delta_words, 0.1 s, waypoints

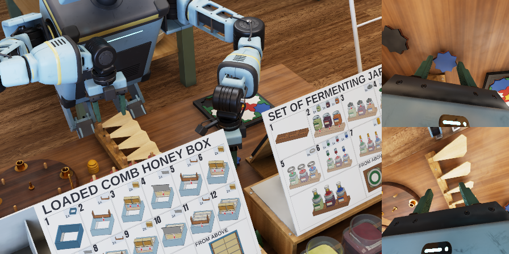R -295 1002 1364, -1 100 0, 93 1 38, 64. L 49 1104 1261, 1 100 0, -17 0 99, 59. Base. Camera 1132, -4 62 79, 100 6 0

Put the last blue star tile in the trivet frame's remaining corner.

R right 0 cw 1 L left 10 up 30 away 40 tipaway 0 close 3 B500500500
